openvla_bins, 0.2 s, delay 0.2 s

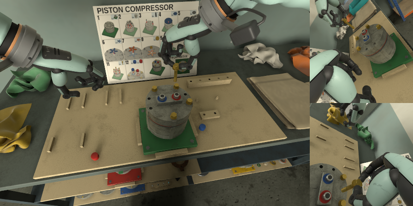R 47 -83 328, 0 62 78, -91 -33 26, 4, tips 15 26 90, 15 47 92, 6 37 53. L -150 -22 319, 0 63 78, -89 35 -29, 15, tips 14 -20 91, 14 -58 91, 5 -37 62. Base. Head -1 37. Camera 459, 0 -63 -78

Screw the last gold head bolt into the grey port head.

115 148 136 129 116 111 0 128 128 128 128 128 128 128 128 128 128 128 128 128 128 128 47 128 128 128 128 128 128 128 128 128 128 128 128 128 128
